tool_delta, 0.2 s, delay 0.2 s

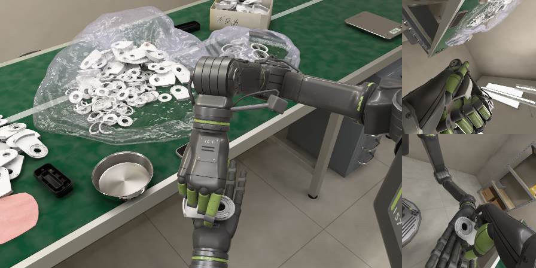R 20 525 406, -1 100 -2, -17 -2 -98, 37, tips 15 11 113, 15 82 114, 6 43 74, -10 41 66, -22 39 60. L 6 467 443, -6 -88 48, -25 -45 -86, 28, tips 56 -104 74, 27 -141 101, 5 -153 102, -17 -144 97, -40 -123 85. Camera 725, 0 66 75, 100 0 0

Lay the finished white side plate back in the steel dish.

R500500503500500500495t500505493i501496493m500500500l500500500 L500500500500500500501t500499500i500497496m500500500r500500500l500500500
